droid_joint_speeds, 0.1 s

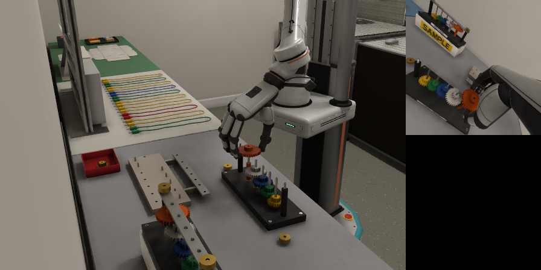R joints -39 16 108 -63 50 73, 589 291 923, 2 -4 -100, 97 -25 3, 65, tips 21 24 176, 30 111 178, 6 110 178, -18 105 173, -40 108 155. Torso joints 459. Base. Camera 1369 1073 1452, -56 -72 -40, -78 63 -3

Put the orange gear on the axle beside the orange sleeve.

[0.00, 0.04, 0.00, -0.02, -0.03, 0.05, 0.63, 0.000, 0.000, 0.000, 0.000, 0.000, 0.000, 0.000, 0.000, 0.000, 0.000, 0.000, 0.000, 0.000, 0.000, 0.000, 0.000, 0.000, 0.000, 0.00]
